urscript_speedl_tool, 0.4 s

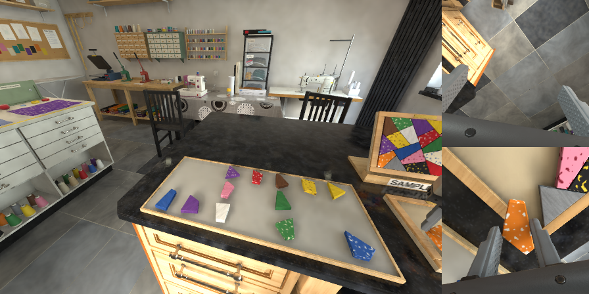R 495 352 220, 0 100 0, 67 0 -74, 35. L -312 -16 -30, 0 100 0, -92 0 -39, 110. Base. Head -23 31. Camera 417, 0 51 86, 100 0 0

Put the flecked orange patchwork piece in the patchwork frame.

speedl(in_tool([0.020, 0.039, 0.031, 0.00, 0.00, 0.05]), a=5) # right
rq_move(188) # right
speedl(in_tool([0.000, 0.000, 0.000, 0.00, 0.00, 0.00]), a=5) # left
rq_move(0) # left
set_base([0.000, 0.000, 0.000])
set_head([0.00, 0.00])
